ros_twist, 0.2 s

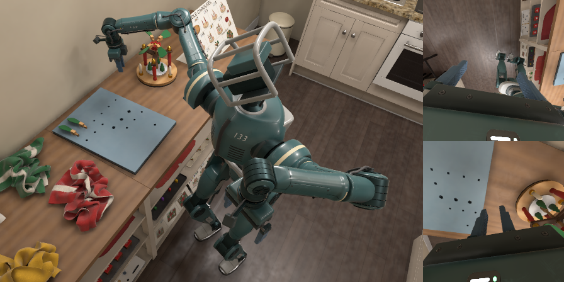R 184 -679 198, -8 6 -100, -63 -78 1, 27. L 333 303 449, 0 0 -100, 0 -100 0, 110. Base. Camera 674 512 1232, -43 -46 -78, -79 61 8

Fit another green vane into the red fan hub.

right_twist: {linear: {x: 0.132, y: 0.041, z: -0.049}, angular: {x: -0.02, y: -0.04, z: 1.29}}
right_gripper: {position: 0.027}
left_twist: {linear: {x: 0.000, y: 0.000, z: 0.000}, angular: {x: 0.00, y: 0.00, z: 0.00}}
left_gripper: {position: 0.110}
cmd_vel: {linear: {x: 0.000, y: 0.000}, angular: {z: 0.00}}
